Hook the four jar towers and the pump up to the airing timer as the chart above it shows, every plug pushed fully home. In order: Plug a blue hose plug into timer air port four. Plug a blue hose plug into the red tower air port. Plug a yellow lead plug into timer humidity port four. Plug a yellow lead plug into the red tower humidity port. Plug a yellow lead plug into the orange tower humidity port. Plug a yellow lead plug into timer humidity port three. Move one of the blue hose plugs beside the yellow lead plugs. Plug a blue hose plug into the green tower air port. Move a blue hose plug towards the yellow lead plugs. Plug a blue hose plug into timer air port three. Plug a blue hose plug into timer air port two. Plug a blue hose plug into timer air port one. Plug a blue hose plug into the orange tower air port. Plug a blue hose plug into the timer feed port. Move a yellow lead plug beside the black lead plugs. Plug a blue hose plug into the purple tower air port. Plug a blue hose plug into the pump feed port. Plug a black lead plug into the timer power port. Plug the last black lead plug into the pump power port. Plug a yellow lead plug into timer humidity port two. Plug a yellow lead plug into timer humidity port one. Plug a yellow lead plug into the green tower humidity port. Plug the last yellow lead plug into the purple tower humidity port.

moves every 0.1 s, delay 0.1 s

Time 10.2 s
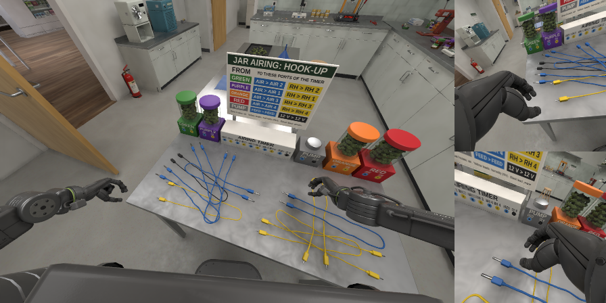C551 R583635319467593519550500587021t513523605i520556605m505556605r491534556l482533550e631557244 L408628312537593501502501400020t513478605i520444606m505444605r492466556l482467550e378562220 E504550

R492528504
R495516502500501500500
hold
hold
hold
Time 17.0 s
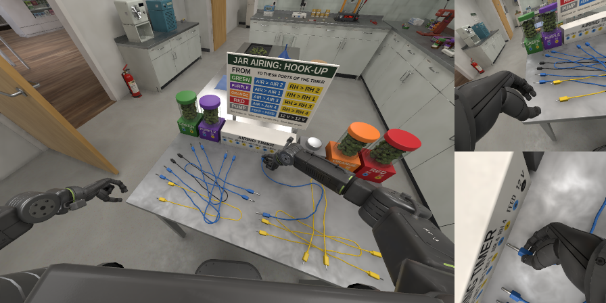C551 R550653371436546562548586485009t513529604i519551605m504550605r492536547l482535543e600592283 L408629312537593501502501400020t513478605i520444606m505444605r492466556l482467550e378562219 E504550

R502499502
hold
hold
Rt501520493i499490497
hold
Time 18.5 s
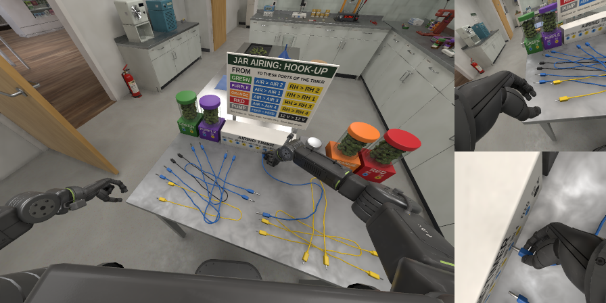C551 R552653377436545562548586487009t512529605i519550605m504550605r492536547l482535543e597592286 L408628312537593501502501400020t513478605i520444606m505444605r492466556l482467550e378562220 E504550

Rt503526488i499487495m500488494
Rt504528486i498486494m500487493
hold
R500499502500501500500t505532483i497483493m500484492
R500498504498503501500t508541472i497477488m499479487
R500497507496504501500t508542471m498478487
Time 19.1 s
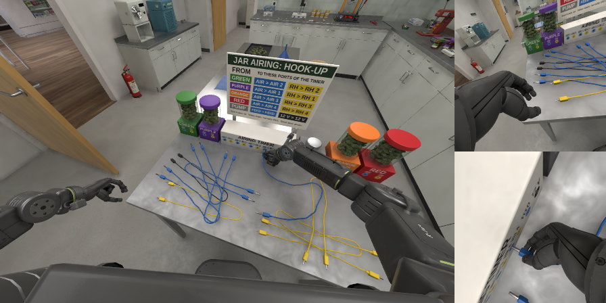C551 R552653377436546562548586487008t511530604i518550605m505550604r492536547l482535543e597592287 L408629312537593501502501400020t513478605i520444606m505444605r492466556l482467550e378562220 E504550

R500498508500506500500t509543469i498476487m498477486
R500500507504505498500t508543470m498477486
R502500505507501498500
R504500506506497499500
R505499507500495501500
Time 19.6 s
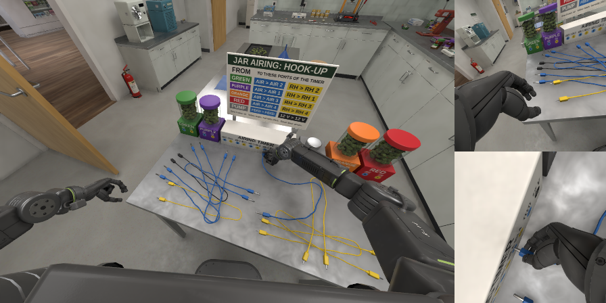C551 R552653379440546565548586484007t511530604i518550605m505550604r492536547l482535543e595592288 L408628312537593501502501400020t513478605i520444606m505444605r492466556l482467550e378562220 E504550

R505497509495497502500
R503496510493502503500
R501496512496506502500
R501498513501507500500t510543469i497476488m499478487
R501501513505506498500e494498505
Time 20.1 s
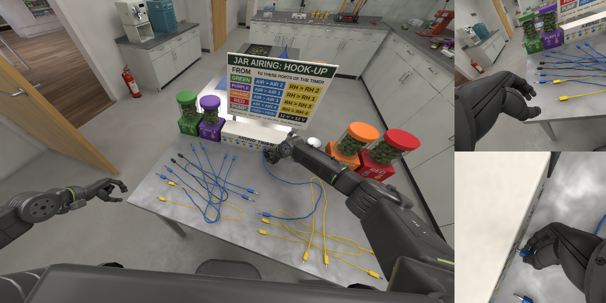C551 R553653381438547563547586481007t510530604i518550605m505550604r492536547l482535543e594592290 L408628312537593501502501400020t513478605i520444606m505444605r492466556l482467550e378562221 E504550

R502501510507501498500
R503500508506496498500
R503499508502496500500
R503498509499499501500
R502498508498501501500
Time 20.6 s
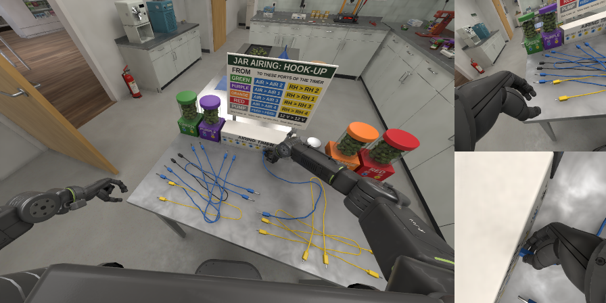C550 R554653383439545565548586485007t510530604i520550605m505550604r492536547l482535543e593591291 L408628313537593501502501400020t513478605i520444606m505444605r492466556l482467550e378562221 E504550

R502498508
hold
hold
R501499504t507535480i497482492m499482491
R500499500t502513496i499494498m500494498
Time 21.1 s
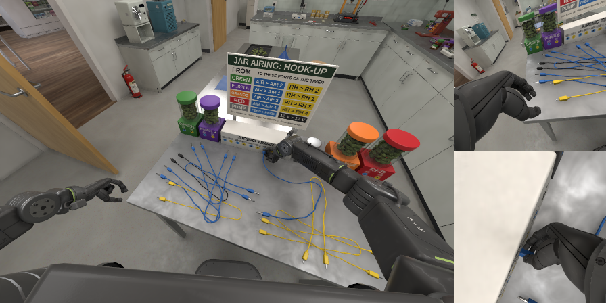C551 R554653383439547564547586482007t510530604i520550605m505550604r492536547l482535543e593591292 L408628312537593501502501400020t513478605i520444606m505444605r492466556l482467550e378562221 E504550

Rt500499500i500501500m500501500
R502498499t500499500i499501500
R507493492t500499500i500501500m500501500
R514485482t500499500i500502500m500502500
R517470469t501494500i500505500m500505500r500499501l500500501
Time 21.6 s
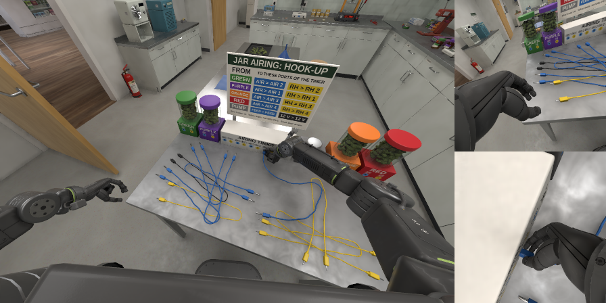C551 R555652380440546565547586483013t509527604i520552606m505553605r492536547l482535543e594591289 L408629312537593501502500400020t513478605i520444606m505444605r492466556l482467550e378562219 E504550

R517457457500499500500t502494500m500506500r500498503
R511451446499492496500t502496500i500503500m500503500r500499505l500498504e548474468
R506452439497484491500t502499500m500499500l500499503e544470470
R501464439496474485500m500498500r500500502l501499505e534471476
R497479442496467480500r500500503l501499503e524477482
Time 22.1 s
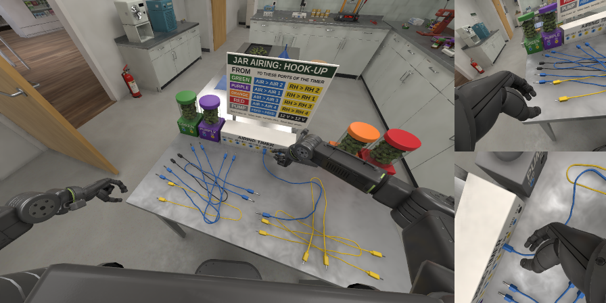C551 R559638365438549561552584485022t511522604i520557605m505557605r492534551l482534546e611584278 L408628312537593501502501400020t513478605i520444606m505444605r492466556l482467550e378562219 E504550

R495490446498463477500e517482486
R494496448500461476500r500500503l500500501e513485489
R494498449502460475500l500500501
R494500448504460475500l500500501
R494500448507460476500
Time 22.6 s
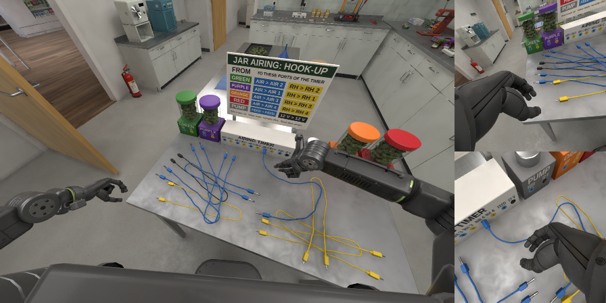C551 R557633341435571527576562519021t512522604i520556605m505556605r492534555l482533549e619576272 L408628312537593501501501400020t513478605i520444606m505444605r492466556l482467550e378562219 E504550

R493501448509460477500
R493501448512460479500
R493501448514460480500
R493500447517460482500
R492502447518461484500
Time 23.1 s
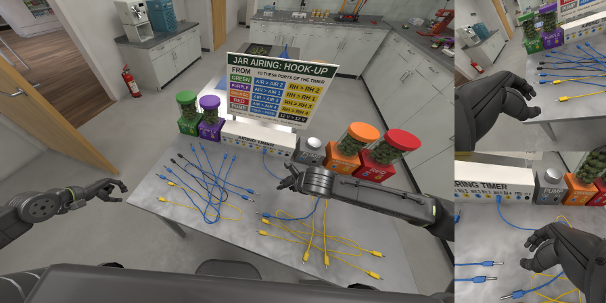C551 R555634321452587507568532566021t512522604i520556605m505556605r492534555l482533550e623574264 L408628312537593501502501400020t513478605i520444606m505444605r492466556l482467550e378562220 E504550

R490510449520462486500
R488519452519464489500
R487528464515473493500e501509483
R488531478510483496500
R491525490
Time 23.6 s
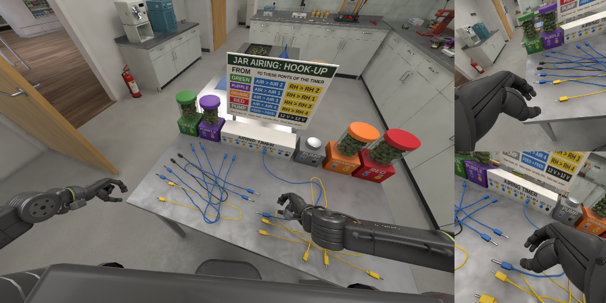C551 R551640303464593509532503595021t512522604i520556605m505556605r492534555l482533550e627574253 L408628312537593501502501400020t513478605i520444606m505444605r492466556l482467550e378562220 E504550

hold
hold
R500501499500499500500
hold
hold
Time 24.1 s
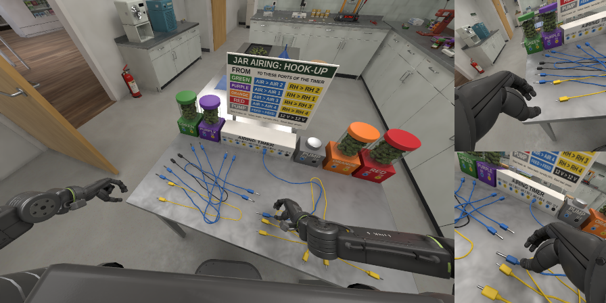C551 R549645302464593510527500596021t512522604i520556605m505556605r492534555l482533550e626577253 L408629312537593501502501400020t513478605i520444606m505444605r492466556l482467550e378562220 E504550

R501500499
R501501499
R505508499
R509516499
R511523500500499500500
R511527500
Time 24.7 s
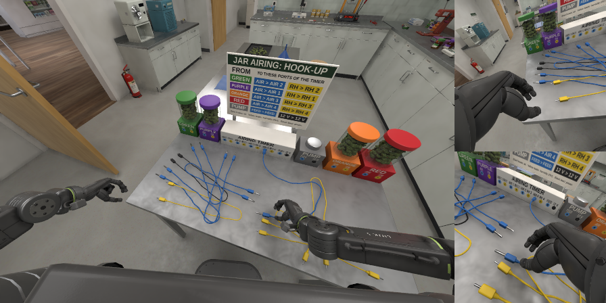C551 R551648302464593510527500596021t512522604i520556605m505556605r492534555l482533550e626577253 L408628312537593501502501400020t513478605i520444606m505444605r492466556l482467550e378562220 E504550

R506526500
R501524501
R497521501
R494518501t500497500i500503500m500503500
R496512499t500494500i500506500m500506500
